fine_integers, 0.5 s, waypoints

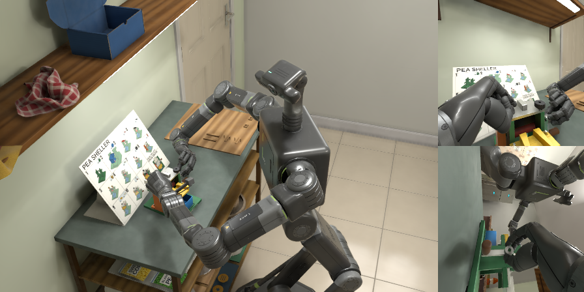R 362 -313 85, 49 82 -31, -70 58 43, 13, tips 15 32 124, 24 60 125, 6 60 125, -10 43 56, -22 41 51. L 437 -202 167, -14 -81 -57, -63 52 -58, 0, tips 21 -44 80, 18 -48 125, 6 -44 74, -10 -40 66, -22 -39 59. Base. Camera 406 1268 1382, -11 -80 -59, -99 16 -3
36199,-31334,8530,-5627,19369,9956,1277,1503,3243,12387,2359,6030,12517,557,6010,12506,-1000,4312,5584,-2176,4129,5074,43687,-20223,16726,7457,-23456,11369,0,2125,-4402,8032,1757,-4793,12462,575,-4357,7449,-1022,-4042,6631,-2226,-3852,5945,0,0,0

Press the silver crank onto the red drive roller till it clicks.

36172,-31090,8474,-5579,19389,9899,0,1562,5241,11700,2183,5025,12177,536,4949,12027,-1012,4338,5566,-2137,4130,5073,43609,-20084,16684,7452,-23464,11369,0,2214,-4410,8055,1699,-4854,12448,574,-4356,7438,-1011,-4025,6689,-2222,-3853,5935,43,24,0
